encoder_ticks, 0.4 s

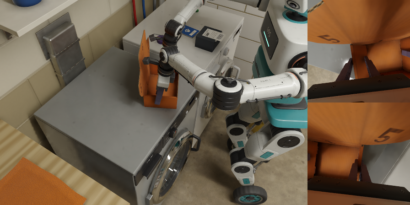R joints 95 21 -107 80 -92 71 -119, 568 -103 32, 19 -1 -98, -2 -100 0, 9. L joints 94 22 -101 78 -92 75 -125, 572 102 53, 17 -2 -98, -3 -100 2, 47. Torso joints 361. Base. Camera 513 921 962, 6 -65 -75, -100 -8 -1
3128,2289,833,2957,996,2853,698,9,3113,2303,901,2941,996,2899,631,47,361,0,0,2048

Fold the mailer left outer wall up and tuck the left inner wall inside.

3121,2285,834,2944,1004,2854,685,0,3098,2301,887,2937,976,2888,636,14,360,0,0,2048
